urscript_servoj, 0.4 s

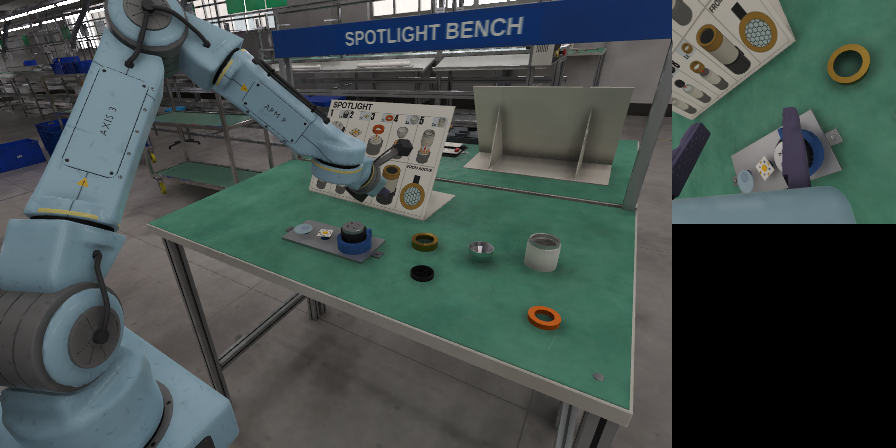R joints -25 41 -53 118 -41 -51 -76, 641 -101 153, 80 1 -60, -28 -88 -38, 72. Torso joints 521. Base. Camera 1 -463 457, 70 54 -46, 58 -81 -8
servoj([-0.4347, 0.7082, -0.9276, 2.0541, -0.7239, -0.8855, -1.3304])
rq_move(0)
set_torso([0.521])
set_base([0.000, 0.000, 0.0000])

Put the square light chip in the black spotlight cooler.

servoj([-0.5185, 0.7493, -0.9749, 2.0607, -0.7393, -1.0216, -1.5533])
